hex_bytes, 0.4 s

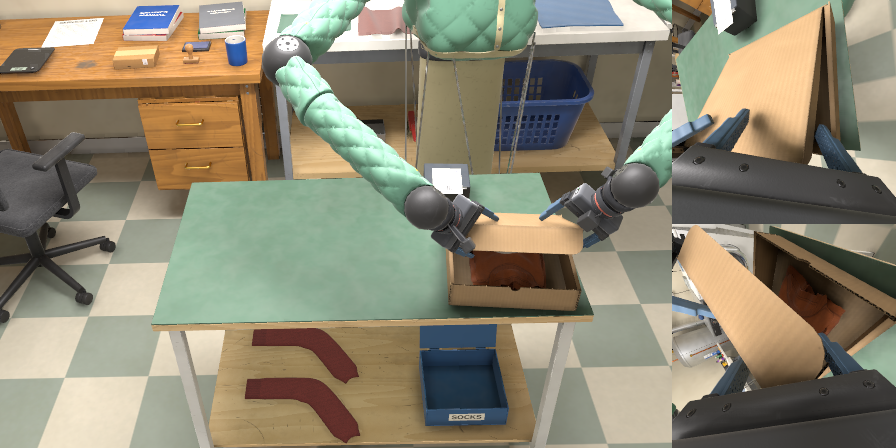R 280 1007 1210, 64 67 37, -56 74 -38, 87. L 458 998 1206, -46 81 35, 73 58 -37, 92. Base. Camera 1165, -2 62 78, 100 4 0

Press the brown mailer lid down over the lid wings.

8208998508817A786E4427B386386182F89779F2A8800800800
